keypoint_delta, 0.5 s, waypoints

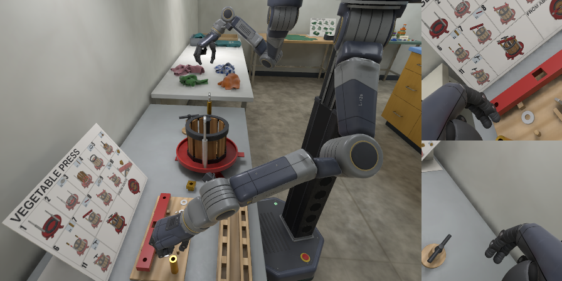R -21 303 1196, 0 100 0, -95 0 -31, 46, tips 15 16 124, 24 77 125, 7 77 125, -10 40 66, -22 39 60. L -91 558 340, 0 100 1, 100 0 -7, 29, tips 15 -25 124, 23 -69 125, 7 -69 125, -10 -40 66, -22 -39 60. Base. Camera 666, 1 55 83, 100 -1 0

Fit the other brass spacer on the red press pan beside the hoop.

R500500500t500499500i500500500m500500500r500500500l500500500 L500508487504501499495501499t500500500i500500500m500500500r500500500l500500500 B500500500
